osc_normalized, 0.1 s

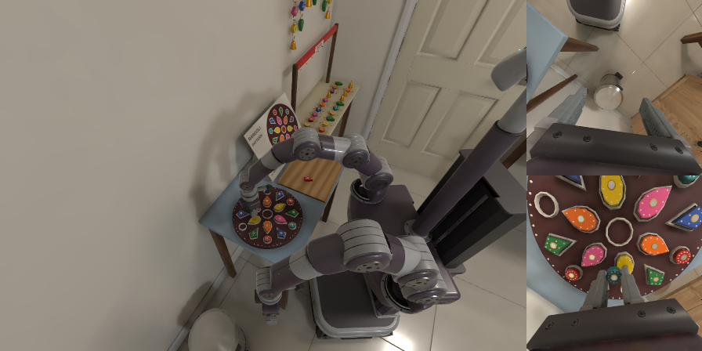R 536 -206 72, 0 -2 -100, -47 88 -1, 26. L 467 195 134, 0 0 -100, 0 100 0, 94. Base. Camera 455 405 1030, 2 -65 -76, -100 2 -5

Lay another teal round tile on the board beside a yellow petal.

[0.085, 0.086, -0.025, 0.000, 0.000, 0.000, 1.00, 0.000, 0.000, 0.000, 0.000, 0.000, 0.000, -1.00, 0.000, 0.000, 0.000]
